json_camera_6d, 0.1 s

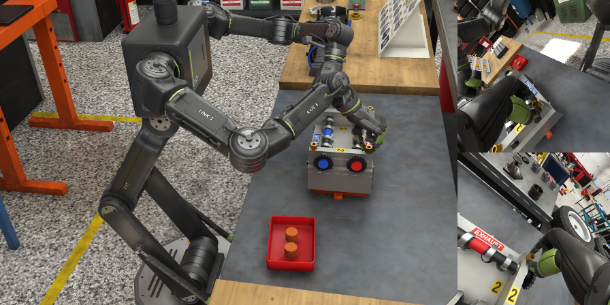R 384 -15 1478, 6 82 57, 98 6 -19, 4, tips 15 34 124, 15 61 125, 7 45 64, -10 42 57, -22 41 52. L 288 -148 1684, 7 82 57, 49 -52 70, 4, tips 16 -34 124, 15 -61 125, 7 -45 63, -10 -42 57, -22 -42 51. Base. Camera 1026, -7 -82 -57
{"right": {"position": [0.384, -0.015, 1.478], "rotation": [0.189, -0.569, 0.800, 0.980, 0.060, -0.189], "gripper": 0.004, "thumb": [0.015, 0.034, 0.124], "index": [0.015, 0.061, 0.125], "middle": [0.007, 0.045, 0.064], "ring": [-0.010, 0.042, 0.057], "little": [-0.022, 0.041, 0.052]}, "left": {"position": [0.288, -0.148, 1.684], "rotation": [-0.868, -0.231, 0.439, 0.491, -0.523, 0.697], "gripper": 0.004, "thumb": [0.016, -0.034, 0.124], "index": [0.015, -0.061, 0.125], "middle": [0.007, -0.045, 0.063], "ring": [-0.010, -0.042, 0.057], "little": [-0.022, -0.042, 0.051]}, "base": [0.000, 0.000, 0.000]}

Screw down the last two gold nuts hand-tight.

{"right": {"position": [0.385, -0.016, 1.479], "rotation": [0.593, -0.488, 0.641, 0.803, 0.297, -0.517], "gripper": 0.000, "thumb": [0.016, 0.042, 0.122], "index": [0.016, 0.052, 0.122], "middle": [0.007, 0.045, 0.063], "ring": [-0.010, 0.042, 0.056], "little": [-0.022, 0.042, 0.051]}, "left": {"position": [0.288, -0.147, 1.684], "rotation": [-0.614, -0.410, 0.675, 0.786, -0.392, 0.478], "gripper": 0.000, "thumb": [0.016, -0.041, 0.122], "index": [0.016, -0.054, 0.123], "middle": [0.007, -0.045, 0.063], "ring": [-0.010, -0.042, 0.056], "little": [-0.021, -0.042, 0.051]}, "base": [0.000, 0.000, 0.000]}
